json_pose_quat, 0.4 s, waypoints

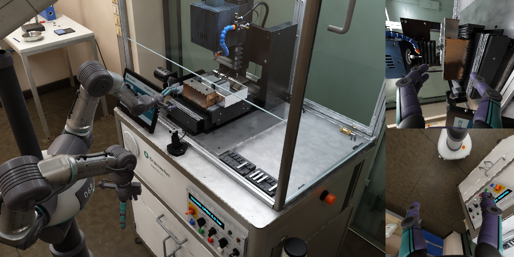R 261 -76 143, 0 0 -100, 0 100 0, 83, tips 0 -50 96, 8 49 97, -8 49 97. L 304 448 193, 69 69 -21, -15 -15 -98, 59, tips 0 35 97, 8 -35 97, -8 -35 97. Camera 518 -706 849, -10 82 -56, 99 11 -2
{"right": {"position": [0.261, -0.076, 0.143], "rotation": [0.001, -0.001, 1.000, 0.000], "gripper": 0.083, "thumb": [0.000, -0.050, 0.096], "index": [0.008, 0.049, 0.097], "middle": [-0.008, 0.049, 0.097]}, "left": {"position": [0.304, 0.448, 0.193], "rotation": [0.581, -0.719, 0.298, -0.237], "gripper": 0.059, "thumb": [0.000, 0.035, 0.097], "index": [0.008, -0.035, 0.097], "middle": [-0.008, -0.035, 0.097]}}

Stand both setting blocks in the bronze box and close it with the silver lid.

{"done": true}
